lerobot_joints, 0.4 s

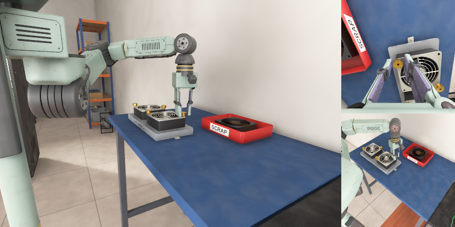R joints -54 110 77 117 66 92 51, 628 -64 91, 0 0 -100, -90 44 0, 29. Torso joints 579. Base. Camera 95 -542 255, 68 70 -24, 72 -69 1
{"j1.pos": -53.7, "j2.pos": 109.9, "j3.pos": 76.7, "j4.pos": 116.6, "j5.pos": 66.1, "j6.pos": 92.4, "j7.pos": 50.6, "grip.pos": 24, "t1.pos": 578.7, "forward.pos": 0.0, "left.pos": 0.0, "turn_left.pos": 0.0}

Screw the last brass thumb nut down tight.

{"j1.pos": -53.9, "j2.pos": 110.0, "j3.pos": 76.7, "j4.pos": 116.6, "j5.pos": 65.9, "j6.pos": 92.2, "j7.pos": -5.1, "grip.pos": 24, "t1.pos": 578.9, "forward.pos": 0.0, "left.pos": 0.2, "turn_left.pos": 0.0}
